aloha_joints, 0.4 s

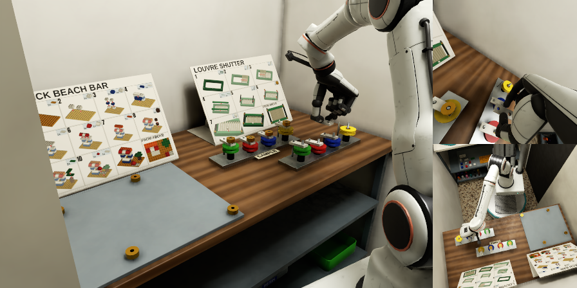R joints 23 24 88 -51 68 60, 619 -325 929, -1 12 -99, 6 -99 -12, 6, tips 24 46 155, 26 84 157, 9 64 89, -14 61 79, -31 59 72. Torso joints 427. Base. Camera -155 471 1330, 81 -41 -41, -45 -89 -1
[0.400, 0.426, 1.530, -0.885, 1.187, 1.040, 0.05, 0.024, 0.046, 0.155, 0.026, 0.084, 0.157, 0.009, 0.064, 0.089, -0.014, 0.061, 0.079, -0.031, 0.059, 0.072, 0.427, 0.000, 0.000, 0.000]

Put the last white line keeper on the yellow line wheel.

[0.534, 0.588, 1.292, -0.814, 1.141, 0.831, 0.00, 0.026, 0.052, 0.152, 0.026, 0.078, 0.154, 0.009, 0.064, 0.089, -0.014, 0.061, 0.079, -0.031, 0.059, 0.072, 0.427, 0.000, 0.000, 0.000]
